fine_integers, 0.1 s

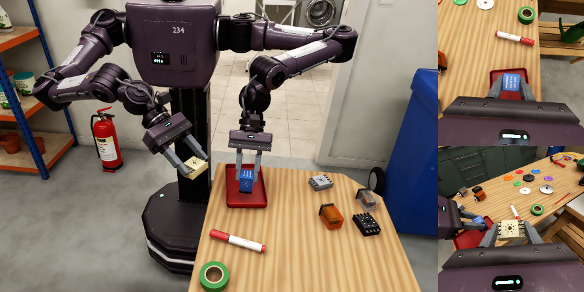R 541 158 159, 41 72 -57, 87 -50 0, 56. L 475 285 74, 57 -2 -82, -3 -100 0, 34. Camera 1090 293 607, -81 -11 -58, -14 99 0
54150,15830,15877,-21024,-12211,-11037,5582,47450,28452,7449,29880,-432,9408,3449

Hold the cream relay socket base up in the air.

54125,15823,15897,-21000,-12209,-11064,4590,47379,28404,6427,29858,-463,9426,0
